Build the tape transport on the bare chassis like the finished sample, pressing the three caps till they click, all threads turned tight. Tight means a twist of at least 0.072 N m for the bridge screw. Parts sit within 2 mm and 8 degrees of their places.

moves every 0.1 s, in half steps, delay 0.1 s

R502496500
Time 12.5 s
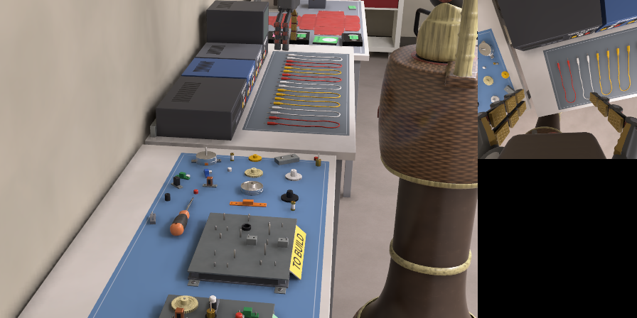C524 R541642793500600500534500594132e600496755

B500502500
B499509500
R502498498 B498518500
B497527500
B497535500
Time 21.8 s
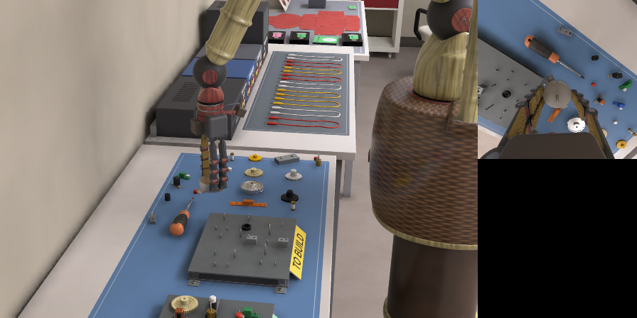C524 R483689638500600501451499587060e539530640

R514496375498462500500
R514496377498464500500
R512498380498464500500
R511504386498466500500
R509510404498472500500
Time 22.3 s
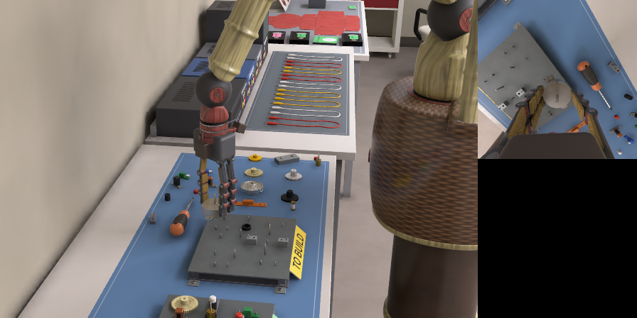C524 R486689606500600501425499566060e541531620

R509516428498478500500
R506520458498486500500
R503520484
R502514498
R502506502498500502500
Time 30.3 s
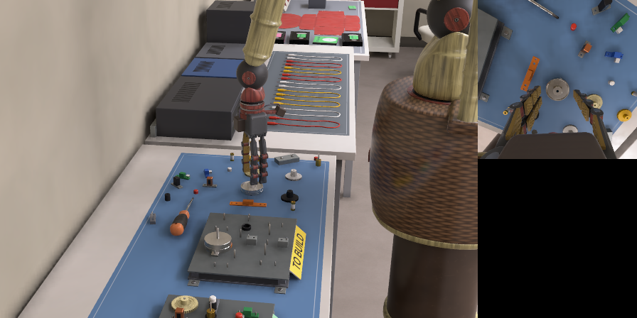C524 R510700672501600500464501593072e544532664

R502500502
R502498502500502500500
R502498500
hold
hold
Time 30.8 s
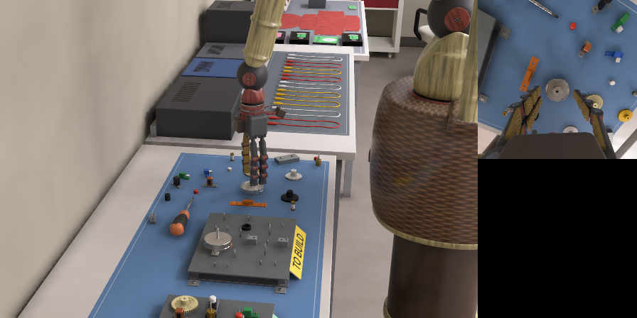C524 R509700672501600500464500593072e544532664

R504508500
R502520500500500502500
R502528502
R502526502
R504522500
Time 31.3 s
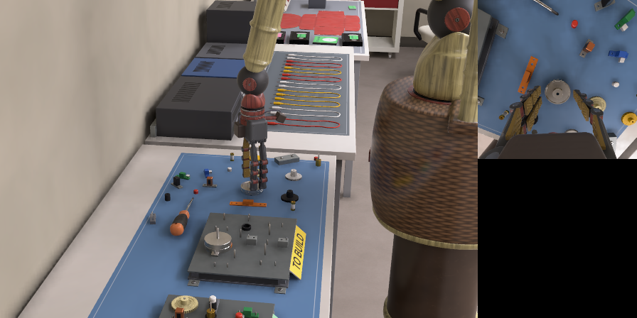C524 R509704672500600500464500593072e542536665

R502514500
hold
hold
R502496502500500500479
hold
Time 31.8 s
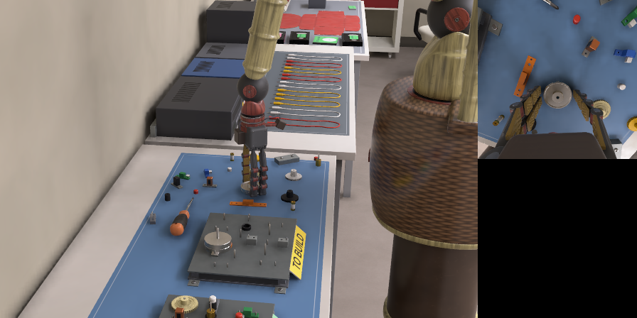C524 R509708672500600500464500593072e540539665

Re488502499
hold
hold
hold
hold
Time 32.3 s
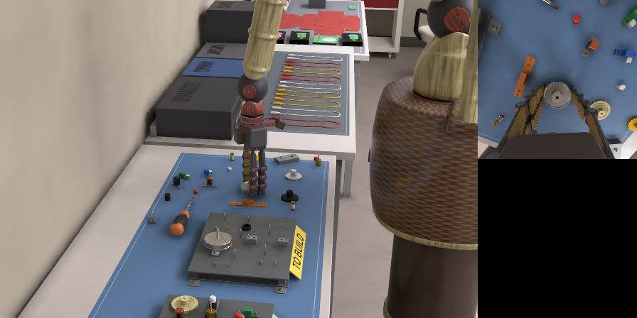C524 R509708672500600500464500593061e540539665

hold
hold
hold
R502478500
R502456498
R499426488500498500500
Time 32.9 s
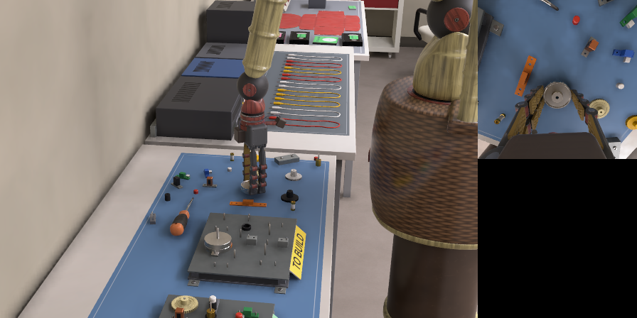C524 R509706672500600500464500593060e540538665

R497408474500494500500
R487406445500488500500
R480420419500482500500
R475450397500478498500
R471474386498476498500
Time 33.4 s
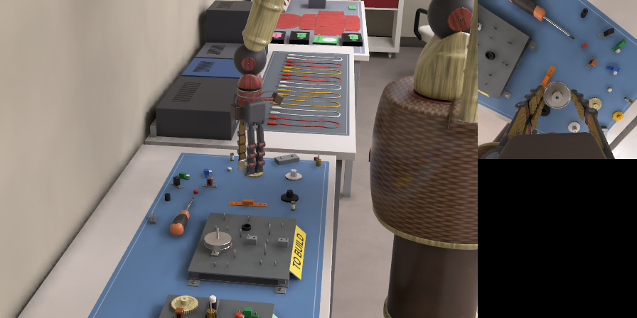C524 R506685659499600501455499589060e548521655

R472490382498474500500
R472496382498474500500
R474498381498476500500
R474496381498476500500
R472496380498474502500
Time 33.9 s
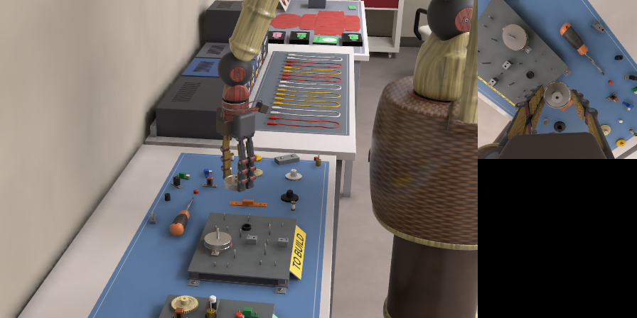C524 R498684628501600501436499577060e547522635

R472498380498474502500
R474500385498474500500
R475502393498476500500
R478506411496480500500
R485508431496486500500
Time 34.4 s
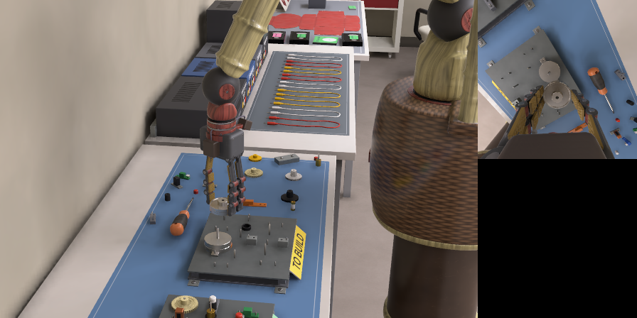C524 R490684598501600502421499561060e545527617

R490510455498490502500
R497512476
R500510490
R502506498
hold
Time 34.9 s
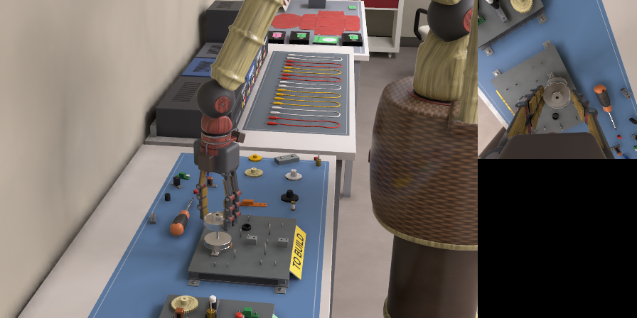C524 R488688589500600501417500556060e544532611

R502500502
hold
hold
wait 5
R504498500
R504500500
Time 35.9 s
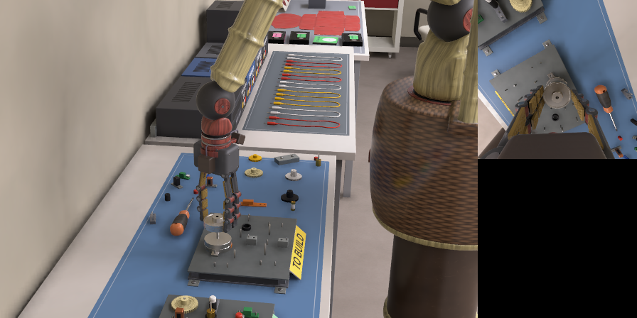C524 R488689589500600501417500556060e543532611

R504500502
R502500502
R502500502
R504502502
R504502500
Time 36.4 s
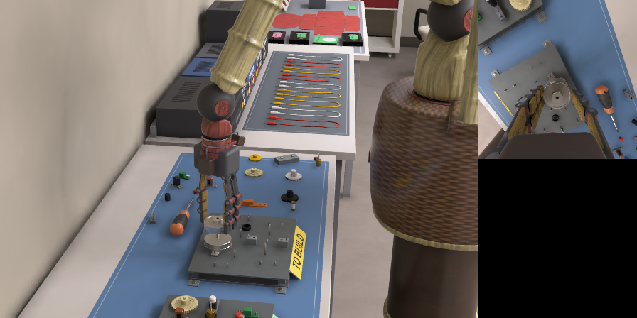C524 R488690589500600501417500556060e543533611

R502502500
R502500500
R502498502
hold
hold
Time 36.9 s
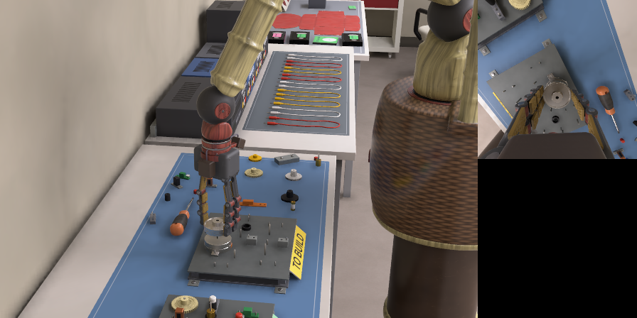C524 R488691589500600501417500556060e542534610

hold
R504504500
R504514500500498498500
R504518502
R502516502
R502510502
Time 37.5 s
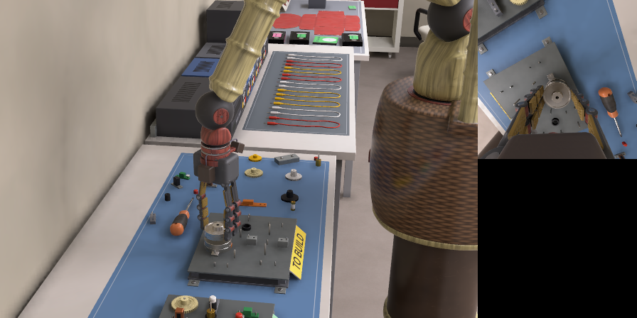C524 R488695589501600501417501555060e541537610

R504506502
R504504500
R504502500
hold
hold
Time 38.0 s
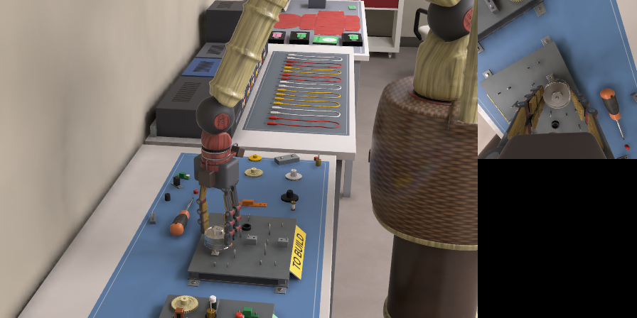C524 R488697589501600501417500555060e540539610

R502498502498500500510
R502498502498500500507
hold
hold
hold
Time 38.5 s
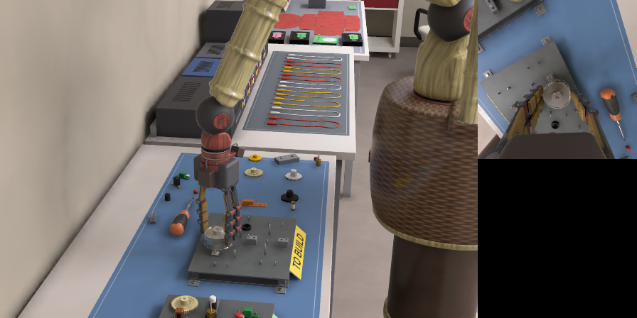C524 R488697589501600500417501555065e540539610

hold
R504492500
R504478500
R502462502
R500450508500504500500
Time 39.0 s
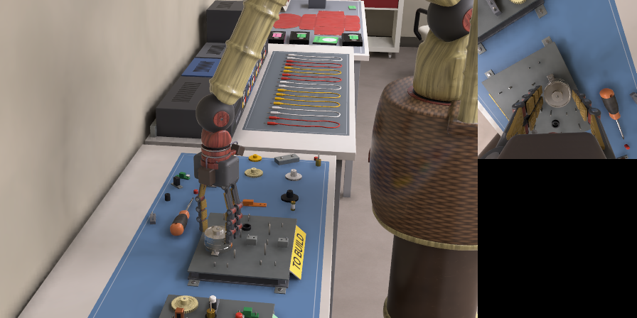C524 R488695589501600500417501555067e541538610

R497446518500510500460
R486454549500530500460
R474468587502550500460
R465484612500562500500
R460490620500568500461
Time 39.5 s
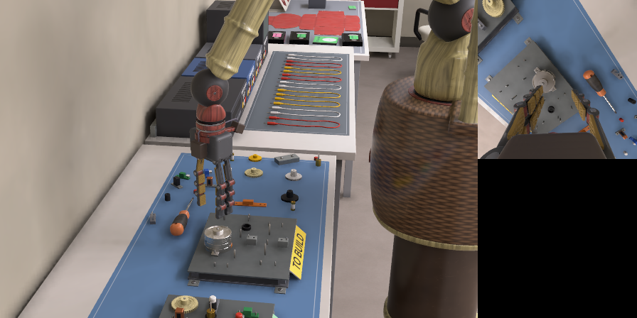C524 R484684602501600500434500575060e542530618

R460496622502570500500
R462496620502570500500
R464496618502570500500
R462496620502570502500
R462496622502570502500
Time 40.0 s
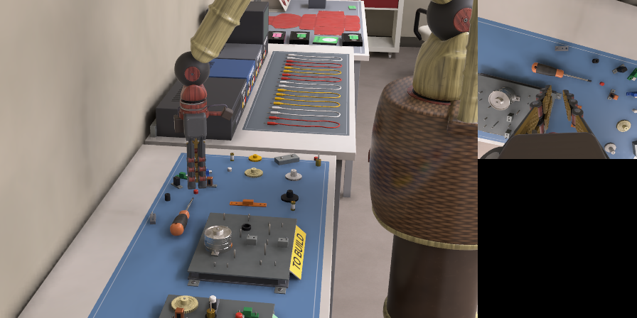C524 R473684634501600499492501600025e537531637

R462496622502570500500
R462498622502570500500
R460502620502570500500
R465516612502566500500
R467528601502558502500
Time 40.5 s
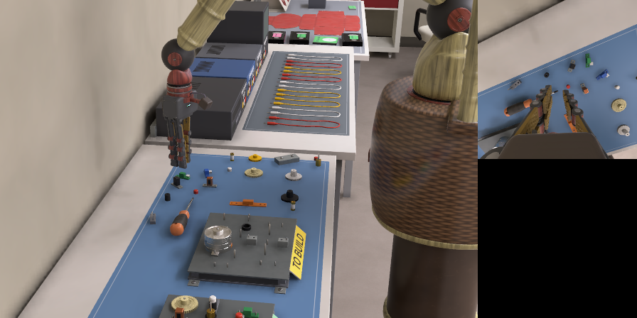C524 R462685666501600499554500584025e533537655

R478544575502544502500
R488550547502528502500
R495546522502514500500
R500530506
R502516500
